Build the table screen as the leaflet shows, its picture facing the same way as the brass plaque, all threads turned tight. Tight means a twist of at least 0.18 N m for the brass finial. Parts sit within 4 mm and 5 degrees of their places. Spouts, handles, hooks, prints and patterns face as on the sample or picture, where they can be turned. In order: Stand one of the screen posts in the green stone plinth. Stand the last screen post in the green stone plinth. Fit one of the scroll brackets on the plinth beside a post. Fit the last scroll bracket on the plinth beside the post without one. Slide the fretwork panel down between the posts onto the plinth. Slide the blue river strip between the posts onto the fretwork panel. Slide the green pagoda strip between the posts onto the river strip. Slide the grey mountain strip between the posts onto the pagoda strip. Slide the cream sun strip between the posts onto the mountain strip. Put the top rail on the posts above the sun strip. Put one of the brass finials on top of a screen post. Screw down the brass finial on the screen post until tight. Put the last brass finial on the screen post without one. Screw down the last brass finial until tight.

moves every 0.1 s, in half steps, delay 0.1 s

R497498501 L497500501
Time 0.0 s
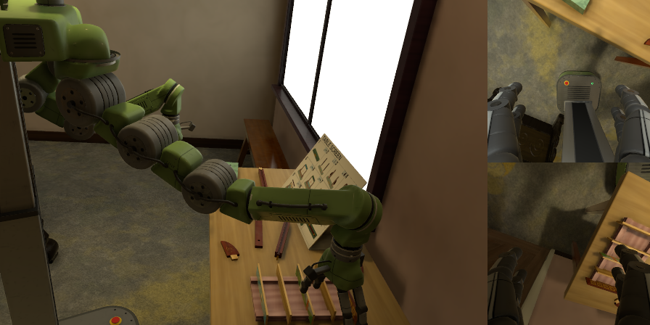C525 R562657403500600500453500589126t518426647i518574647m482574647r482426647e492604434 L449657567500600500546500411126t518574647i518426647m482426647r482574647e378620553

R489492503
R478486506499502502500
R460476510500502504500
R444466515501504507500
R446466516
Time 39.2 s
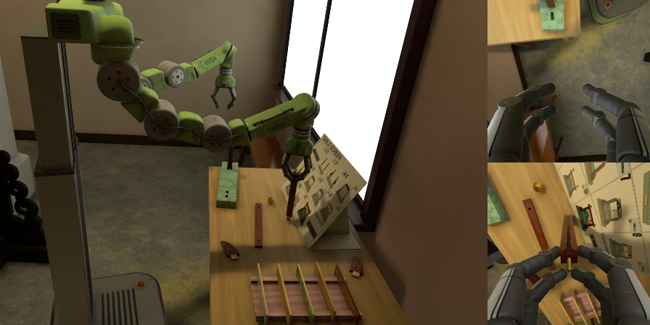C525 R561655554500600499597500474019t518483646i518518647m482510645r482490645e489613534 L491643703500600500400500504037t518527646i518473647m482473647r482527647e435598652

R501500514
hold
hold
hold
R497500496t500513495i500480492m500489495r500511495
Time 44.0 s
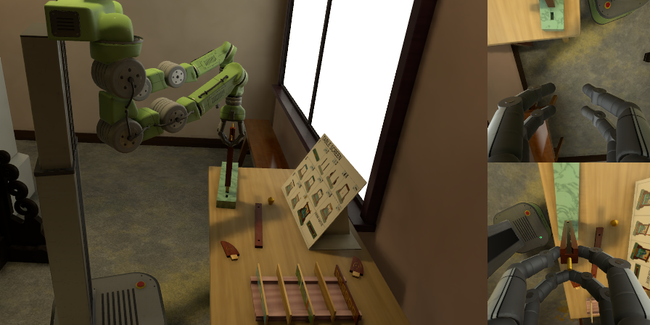C525 R502645592501600491600499498016t518485646i518517646m482505641r482495641e450606545 L491643703500600500400500504037t518527646i518473647m482473647r482527647e435599652

hold
R497498501498498499500
R499500502
R499504502
R499508497
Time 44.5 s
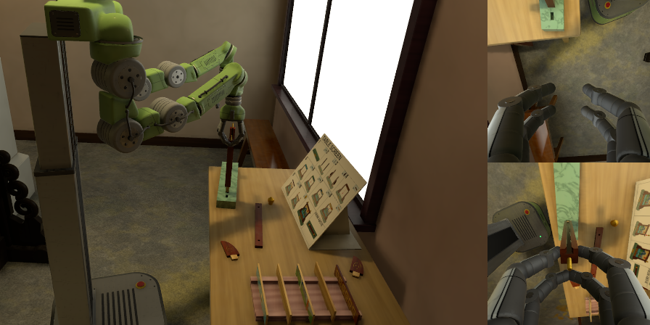C525 R502645593501599490600499499016t518485646i518517646m482505641r482495641e450605546 L491643703500600500400500504037t518527646i518473647m482473647r482527647e435599652

R497508496
R497508496
R497504496
R497504496
hold
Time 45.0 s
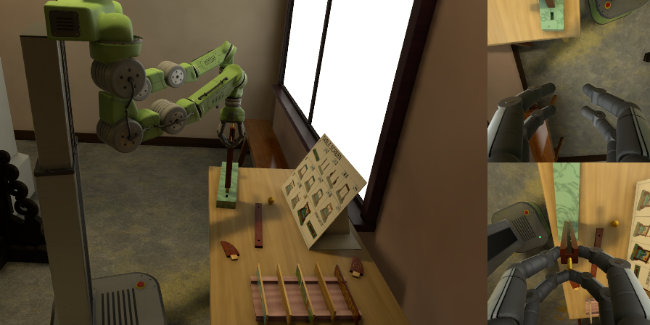C525 R502647593502599490600498499016t518485645i518517646m482505641r482495641e450607546 L491643703500600500400500504037t518527646i518473647m482473647r482527647e435599652

hold
R499512497
R497518496
R497526494
R497532494
R498536495
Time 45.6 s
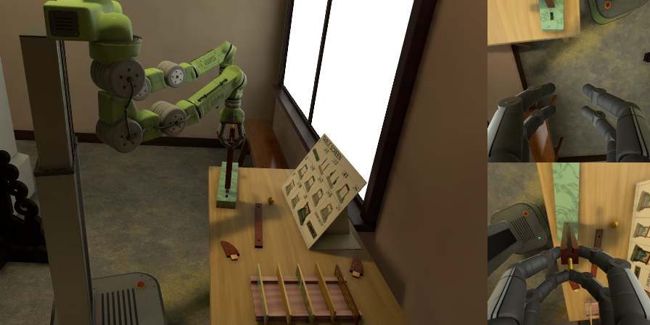C525 R502648593502600491600498499016t518486645i518517646m482505641r482495641e450609545 L490643703500600500400500504037t518527646i518473647m482473647r482527647e435599652

R498540495
R497544494
R497546494
R497542494
R498538492
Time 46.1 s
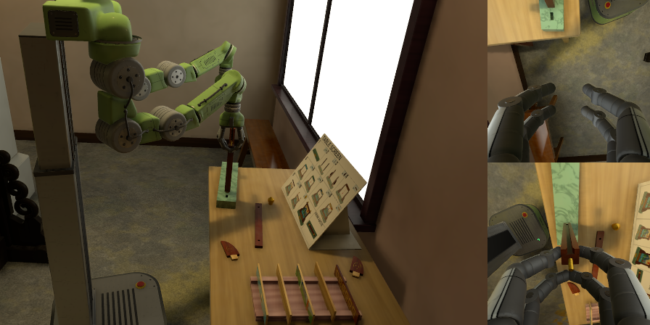C525 R503652593503600492600497499016t518486645i518518646m482505641r482495641e450613545 L490643703500600500400500504037t518527646i518473647m482473647r482527647e436599652

hold
R495528493
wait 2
R495520493
R495514493
R495508493
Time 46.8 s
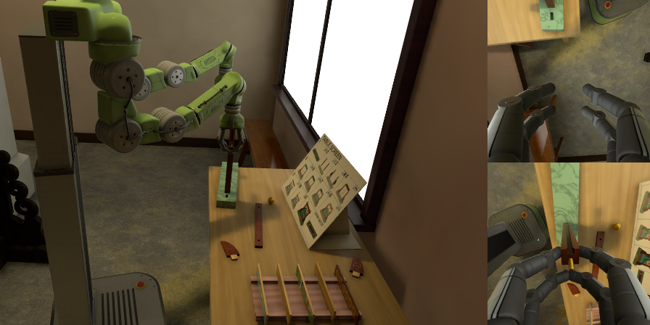C525 R503653593503600492600497499016t518486645i518518646m482505641r482495641e450614545 L490643703500600500400500504037t518527646i518473647m482473647r482527647e436599652

R494504494t500525487i500462478m500474483r500526483
Rt500509496i500485495m500490495r500510495
R496504495t500500499i500500501m500500501r500500501
Rt500499500i500501500m500501500r500499500
Rt500499500i500501500m500501500r500499500
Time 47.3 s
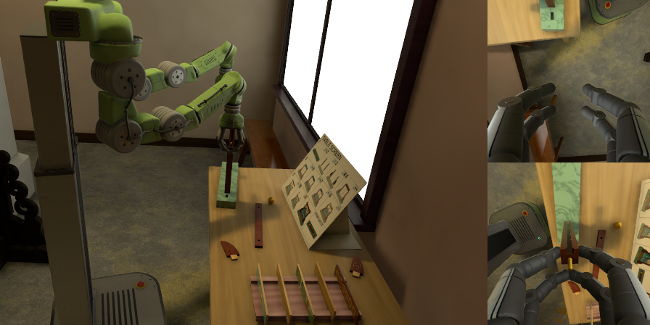C525 R502653593502600491600498499018t518484645i518518647m482506642r482494642e450613545 L491643703500600500400500504037t518527646i518473647m482473647r482527647e435599652

Rt500499500i500501499m500501499r500499499
Rt500494500i500504499m500507500r500493500
Rt500492501i500505500m500512503r500488503
Rt500494501m500513503r500487503
Rt500498501i500501500m500510503r500490503
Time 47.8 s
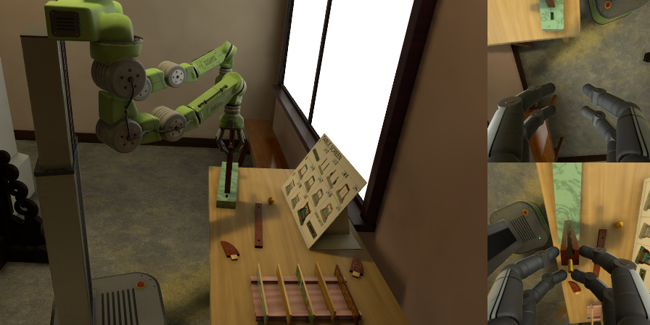C525 R502654592501599490600499499029t518478645i518523646m482513643r482487643e450613545 L491643703500600500400500504037t518527646i518473647m482473647r482527647e435599652

R499496497t500498501i500502501m500509502r500491502
R499488497t500497500i500502500m500507501r500493501
R499476497
R499460497
R499448497
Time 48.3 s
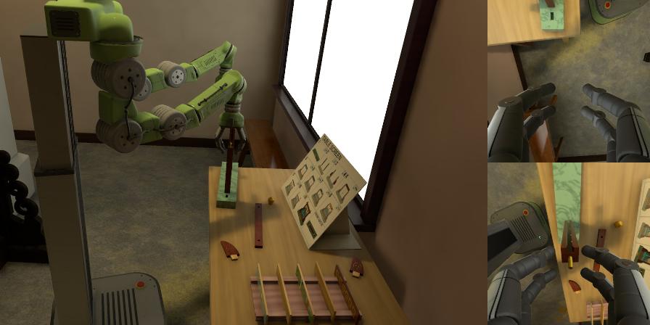C525 R502651592501599490600499499037t518473646i518526647m482526646r482474646e450611545 L491643703500600500400500504037t518527646i518473647m482473647r482527647e435599652

R496452498
R496466498
R499484497
R499494497
hold
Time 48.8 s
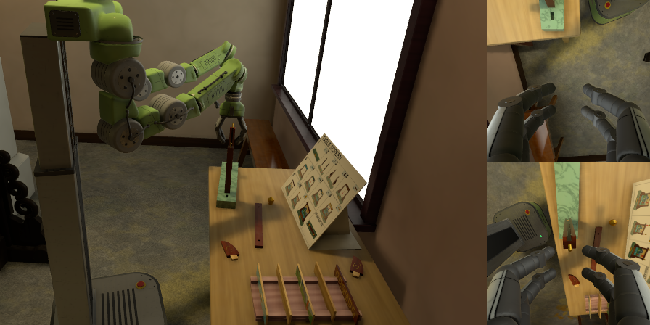C525 R502641593501599490600498499038t518473646i518527646m482527646r482473646e450603546 L491643703500600500400500504037t518527646i518473647m482473647r482527647e435599652

hold
R501506482t500494500i500507500m500506500r500494500
R503516465500498500500t500492500i500508500m500508500r500492500
R508530440502496501500i500507500
R510540419503494499500
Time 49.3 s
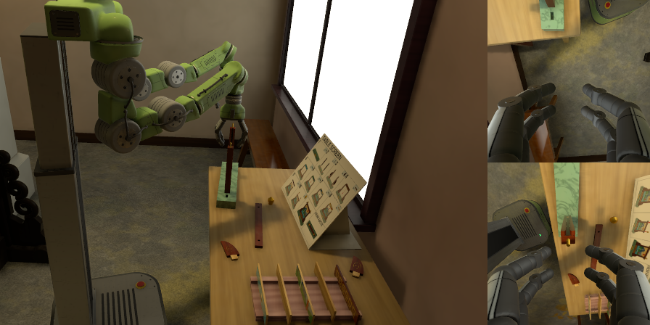C525 R503644588501599490600499500050t518467646i518532647m482532646r482468646e449604544 L491643703500600500400500504037t518527646i518473647m482473647r482527647e435599652

R511546406503492499500
R513548402502490501500
R513548402502490501500
R514548403502490501500
R515546401502490501500
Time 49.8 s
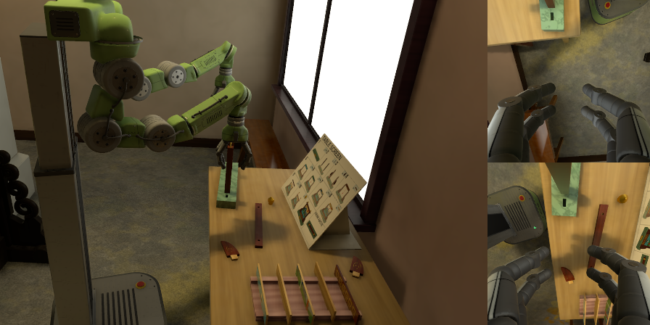C525 R506656564502600493600499508053t518465646i518534646m482534646r482466646e443616530 L491643703500600500400500504037t518527646i518473647m482473647r482527647e435599652

R513544400502490501500
R513542400502488501500
R513542400502488501500
R512542399503490499500
R510544398503490499500
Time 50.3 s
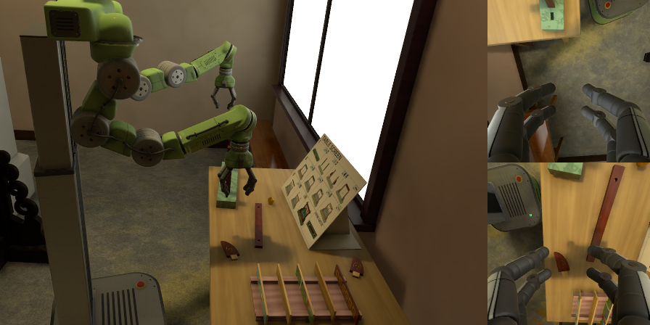C525 R510668539501600496598500518053t518465646i518534646m482534646r482466646e438624521 L491643703500600500400500504037t518527646i518473647m482473647r482527647e435599652

R504546402502488501500
R500552404502488501500
R497558409502490501500
R495562417502492501500
R494556435
